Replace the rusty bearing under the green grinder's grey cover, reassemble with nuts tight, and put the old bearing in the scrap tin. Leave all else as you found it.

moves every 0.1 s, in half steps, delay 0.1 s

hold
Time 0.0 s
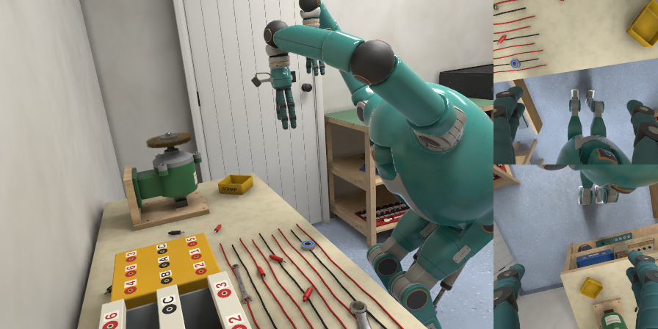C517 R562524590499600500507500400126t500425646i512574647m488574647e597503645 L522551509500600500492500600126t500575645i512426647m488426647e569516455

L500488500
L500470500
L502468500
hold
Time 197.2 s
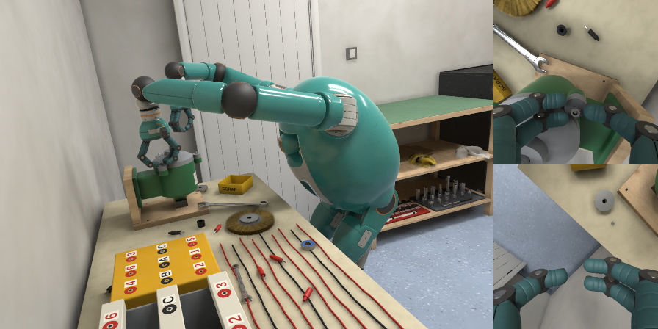C517 R431569603500600500450500413017t500482629i512517630m488516631e468521667 L427577513501600505411504455017t500518630i512482632m488485630e493530478

L500502508495602503500
L500502508497594504500m500497502
L499502506497558504500
L500502502m500497502
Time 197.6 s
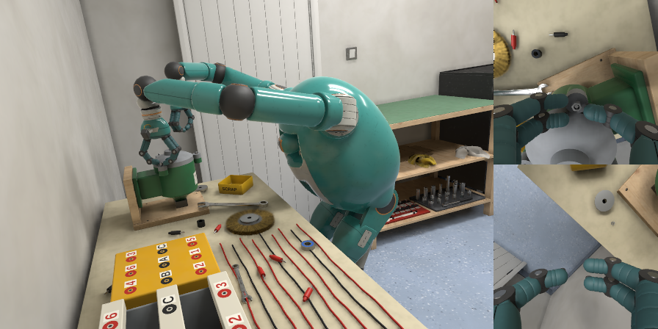C517 R431569603500600500450500413017t500482629i512517630m488516631e468521667 L427577515501600501404501527016t500518630i512483631m488485629e491532480

L500502500500502500500
Lm500496503
L500502500500500500500
L502502502
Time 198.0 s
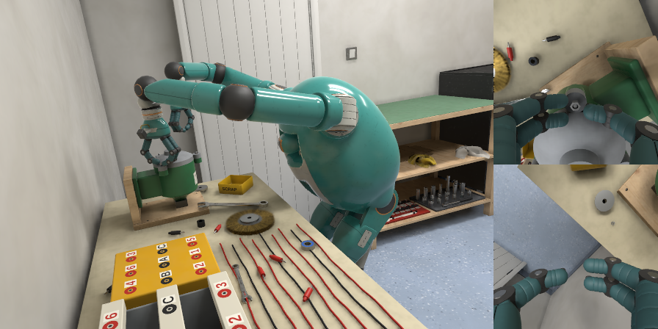C517 R431569603500600500450500413017t500482629i512517630m488516631e468521667 L427577515500600500407500536016t500517630i512483631m488484630e491532480

L502504502t500496500i500504500m500502502
Lt500495500i500505500m500504501
Lt500495500i500505500m500504501
Lt500496500i500505500m500505501
Lt500499500i500505500m500505500
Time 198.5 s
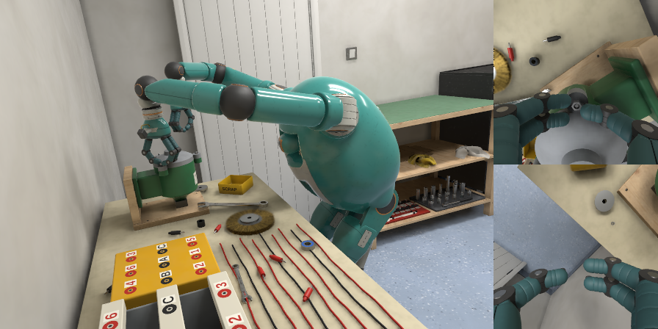C517 R431569603500600500450500413017t500482629i512517630m488516631e468521667 L427577515500600500407500536009t500513630i512487631m488486630e491532480

Lt500502499i500505500
Lt500502499i500505500m500505500
Lt500500499i500500499m500500501
Lt500496499i500501499m500501500
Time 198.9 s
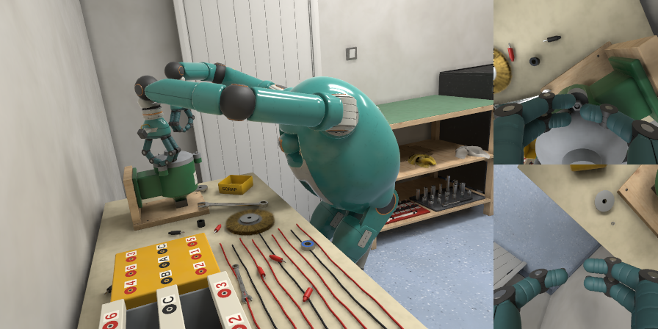C517 R431569603500600500450500413017t500482629i512517630m488516631e468521667 L427577515501600500407500536007t500514629i512492631m488488630e492532480

Lt500493497i500502498m500503499
L497504504500494500500t500493496i500504497m500505498
L497504504500474500500t500495497i500505497
L497502504500456500500t500496498i500506497
